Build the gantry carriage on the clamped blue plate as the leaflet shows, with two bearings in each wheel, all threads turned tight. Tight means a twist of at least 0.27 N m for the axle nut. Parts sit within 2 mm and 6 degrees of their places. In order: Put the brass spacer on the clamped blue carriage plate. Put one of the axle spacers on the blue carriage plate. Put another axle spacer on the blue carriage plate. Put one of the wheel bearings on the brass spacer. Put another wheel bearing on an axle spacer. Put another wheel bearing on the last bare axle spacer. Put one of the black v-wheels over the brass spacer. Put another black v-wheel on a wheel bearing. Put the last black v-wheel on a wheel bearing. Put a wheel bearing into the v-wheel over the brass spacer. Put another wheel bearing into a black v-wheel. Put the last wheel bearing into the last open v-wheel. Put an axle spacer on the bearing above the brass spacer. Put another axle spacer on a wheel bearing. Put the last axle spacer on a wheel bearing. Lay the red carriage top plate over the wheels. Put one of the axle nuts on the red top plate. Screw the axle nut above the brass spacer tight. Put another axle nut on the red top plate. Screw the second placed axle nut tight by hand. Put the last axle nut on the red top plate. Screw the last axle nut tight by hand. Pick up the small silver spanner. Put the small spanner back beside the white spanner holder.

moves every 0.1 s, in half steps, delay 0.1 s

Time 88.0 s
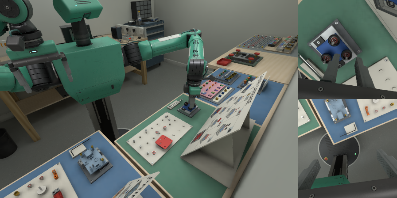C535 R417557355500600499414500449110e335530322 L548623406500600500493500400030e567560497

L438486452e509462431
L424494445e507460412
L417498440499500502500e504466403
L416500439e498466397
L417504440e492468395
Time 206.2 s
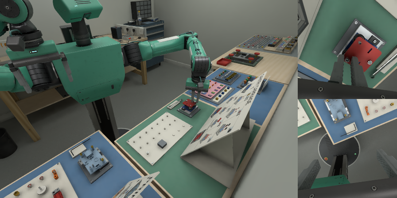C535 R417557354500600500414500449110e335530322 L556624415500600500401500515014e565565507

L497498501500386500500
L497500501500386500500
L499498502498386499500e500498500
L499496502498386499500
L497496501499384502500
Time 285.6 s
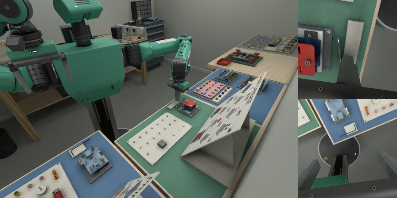C535 R417557354500600500414500449110e335530322 L536631430497600497432501574012e556575525

L521498519477488518500
L520500516476486520500
L520500516475486522500
L520502516475486522500
L520504516477486518500e451528546
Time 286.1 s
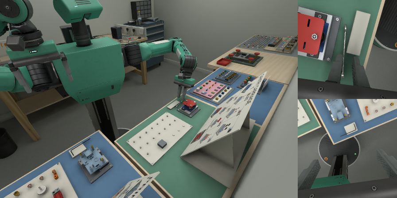C535 R417557354500600500414500449110e335530322 L542631435480594474424502565019e541582543

L519504515481490516500e461528532
L514502512485492514500
L505500506492494509500
L501500503
hold
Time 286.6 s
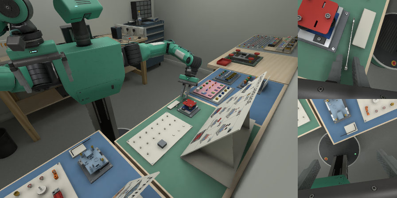C535 R417557354500600500414500449110e335530322 L546633437471587459419500558019e534587549

hold
L491506496
L486512493500502500500
L489516495
L496516499
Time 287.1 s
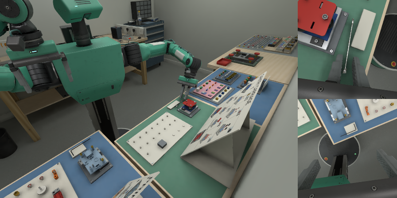C535 R417557354500600500414500449110e335530322 L544635436470587460419500559019e535586548

L497510501
hold
hold
hold
L499498502499500497481
hold
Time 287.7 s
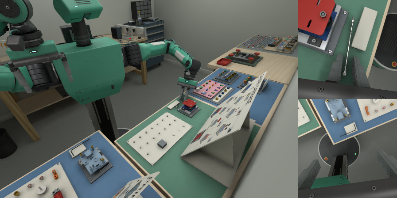C535 R417557354500600500414500449110e335530322 L544637436470587460419500559019e535586548

L497498501500500500500
hold
hold
hold
L499492502
L499480502
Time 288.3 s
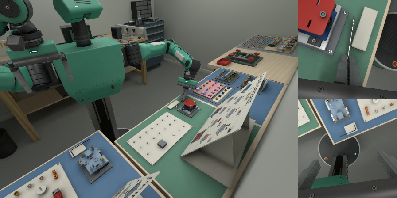C535 R417557354500600500414500449110e335530322 L544637436471587460419500559001e535586548

L497476501497502498500
L496478499493504493500
L496482499487506484500e478518514
L493486500480508479500
L487490501477508477500
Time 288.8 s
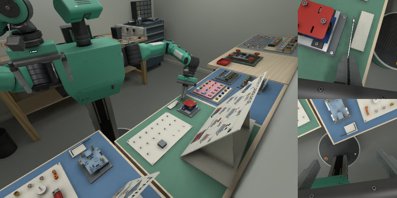C535 R417557354500600500414500449110e335530322 L544632436475586456421508561001e532588550

L484494501477510474500
L486498500475510473500e446528526
L486500500477510474500e443532526
L486502500480508476500e449526521
L490508500484508481500e459518518
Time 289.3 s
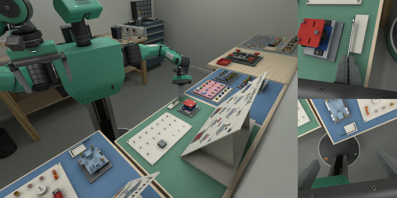C535 R417557354500600500414500449110e335530322 L541631436491577437434543562001e515596559

L493512503489506488500e469512513
L496512502e485510504
L497510501e497504501
hold
hold
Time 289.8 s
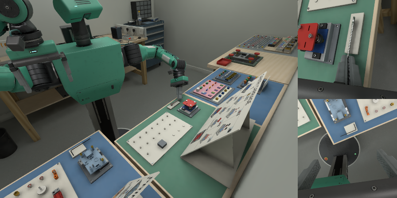C535 R417557354500600500414500449110e335530322 L540634436495573432440552561001e511598560

hold
L499498502500500500513
hold
hold
hold
hold
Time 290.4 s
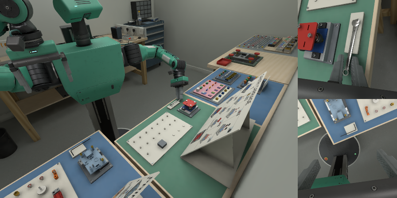C535 R417557354500600500414500449110e335530322 L540634436495573432439552561014e511598560

hold
L496496502
L494496505
L492494509
L490494510
L493492510
L496486509
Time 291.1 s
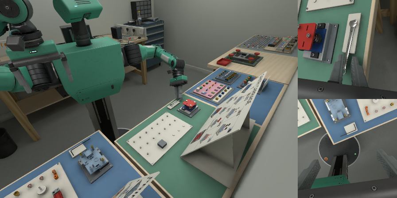C535 R417557354500600500414500449110e335530322 L538633438495573432439552561014e508598562

L498474510503500499500
L502460511506498499500e506496499
L505452513512498501500e521490495
L505450513519496501500e540476488
L505452513524496500500e553464483
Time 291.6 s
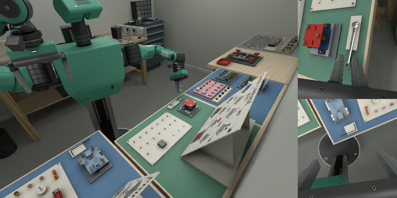C535 R417557354500600500414500449110e335530322 L539624441496578438438547563014e509596562

L507454515530496499500e565462472
L507454517534494499500e572462467
L507454517536494501500e576460460
L507454517536494501500e576462453
L509454518536494501500
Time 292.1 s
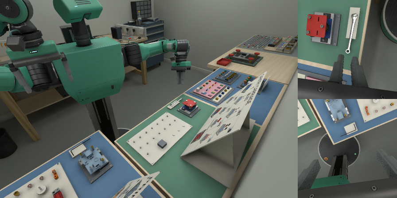C535 R417557354500600500414500449110e335530322 L542611446499595468435524572014e531585552

L508456520534494499500
L508456520533494498500
L505460518529496501500
L504468515526496501500
L503480509517496500500
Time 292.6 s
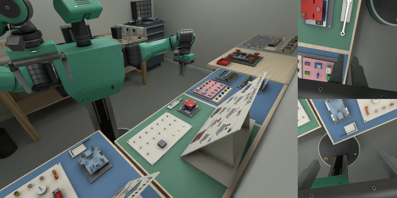C535 R417557354500600500414500449110e335530322 L545600451500600497431503572014e545577540

L501490503507498500500
hold
hold
hold
hold
